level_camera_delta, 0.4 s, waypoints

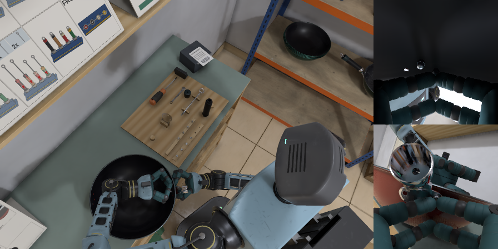R 24 1028 267, -92 -31 -23, -12 -32 94, 0, tips 19 -7 109, 19 8 109, -19 5 110, -19 -7 116. L 36 988 263, 97 17 18, -18 1 98, 0, tips 19 6 109, 19 -8 109, -19 -6 109, -19 6 109. Base. Camera 1090, 8 88 46, 100 -9 0

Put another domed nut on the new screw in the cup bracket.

R499499500500501500500t500502497i500496497m500499499r500502498 L499509481608553513500t500498499i500505496m500503498r500497498 B500501500
